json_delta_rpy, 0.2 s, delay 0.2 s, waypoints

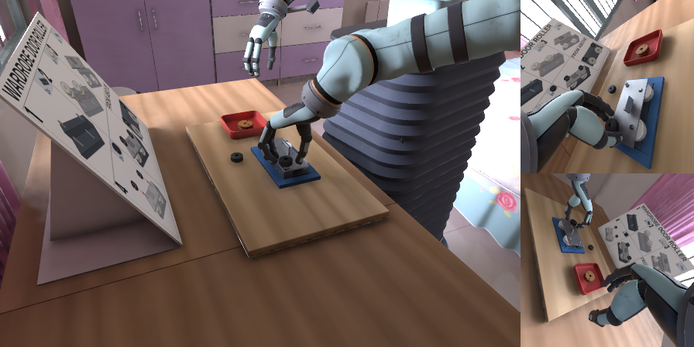R 375 -115 128, 0 0 -100, 95 31 0, 44, tips 12 11 105, 20 68 105, 5 68 105. L 494 136 58, -2 0 -100, -69 72 2, 29, tips 13 -18 105, 21 -60 106, 5 -60 105. Base. Camera 838 569 392, -46 -69 -55, -83 56 0

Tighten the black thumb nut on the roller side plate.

{"right": {"position": {"x": -0.3, "y": 0.3, "z": 0.8}, "thumb": {"thumb_x": 0.1, "thumb_y": -0.7, "thumb_z": 0.0}, "index": {"index_x": 0.0, "index_y": 0.6, "index_z": 0.0}, "middle": {"middle_x": 0.0, "middle_y": 0.5, "middle_z": -0.1}}, "left": {"position": {"x": 2.8, "y": 0.6, "z": 2.0}, "rotation": {"roll": 0.0, "pitch": -0.6, "yaw": 48.2}, "grip": 0.37, "thumb": {"thumb_x": -0.2, "thumb_y": 0.3, "thumb_z": 0.0}, "index": {"index_x": 0.0, "index_y": -0.2, "index_z": 0.0}, "middle": {"middle_x": 0.0, "middle_y": 0.6, "middle_z": -0.1}}, "base": {"forward": -0.1, "left": 0.1, "turn_left": 0.0}}
